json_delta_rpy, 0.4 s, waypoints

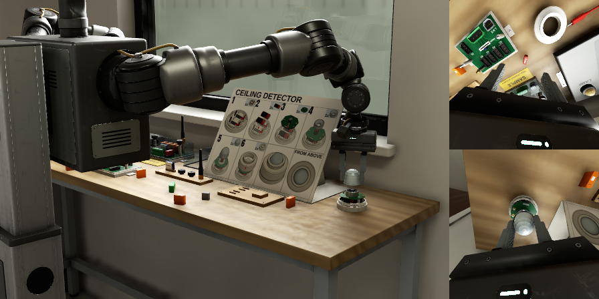R 648 -328 85, 0 0 -100, -54 84 0, 38. L 446 518 127, 0 -1 -100, 63 78 -1, 76. Base. Camera -606 -1326 526, 62 75 -23, 77 -64 -1

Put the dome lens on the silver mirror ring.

{"right": {"position": {"x": 0.0, "y": -0.7, "z": -2.6}, "rotation": {"roll": -0.1, "pitch": -0.3, "yaw": 0.0}, "grip": 0.32}, "left": {"position": {"x": -38.3, "y": 84.8, "z": -40.9}, "rotation": {"roll": 0.2, "pitch": -0.2, "yaw": -9.4}}, "base": {"forward": 0.1, "left": 0.0, "turn_left": 0.0}}
